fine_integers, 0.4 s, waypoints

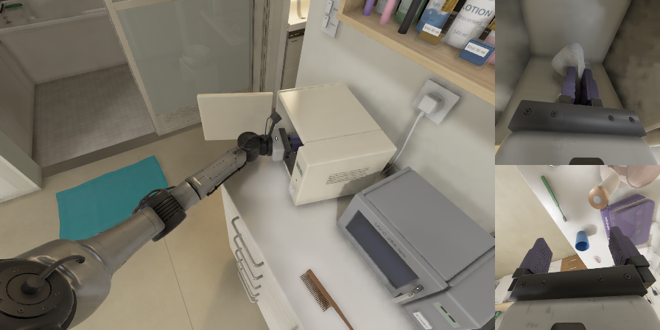R 360 -506 295, 0 0 -100, 88 -47 0, 94. L 700 348 75, 83 -56 -2, -56 -83 0, 11. Base. Head 49 52. Camera 210 57 644, 41 47 -78, 75 -66 0
35958,-50641,29454,26924,16160,66,9400,70032,34781,7520,19024,-5814,18656,1147,0,0,0,8484,9002

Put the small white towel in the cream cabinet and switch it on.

35962,-50624,29444,26923,16166,71,9400,70088,34810,7530,19056,-5777,18668,4547,-4,-3,-2,8478,9001
